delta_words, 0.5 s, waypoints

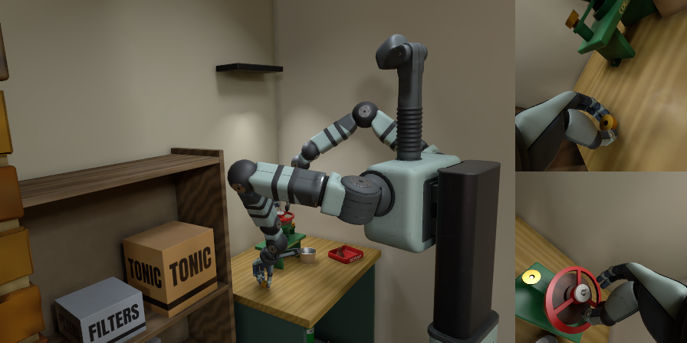R 76 409 1425, 1 100 0, -66 1 75, 48, tips 12 9 104, 20 71 105, 5 68 106, -8 33 54. L -6 619 1204, -1 100 -1, 54 0 -84, 23, tips 13 -20 105, 20 -56 105, 5 -55 105, -9 -34 55. Base. Camera 639, -1 18 98, 100 5 0

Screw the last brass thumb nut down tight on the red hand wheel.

R right 84 up 30 away 60 ccw 9 close 1t500500500i500499500m500500500r500500500 L right 13 up 88 away 37 ccw 6 close 17t502478493i499512497m500508496r500500496 B500500500
